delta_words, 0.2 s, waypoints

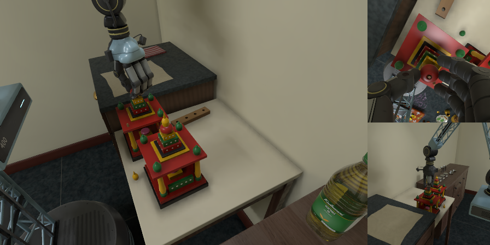R -201 342 626, 1 100 -1, 82 -1 -57, 31, tips 0 -26 176, 30 23 177, 0 27 178, -30 22 177. Base. Camera 1364, -4 63 77, 100 7 0

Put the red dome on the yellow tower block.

R down 13 tipaway 0 close 15t500503499i500501500m500495499r500501500 B500500500
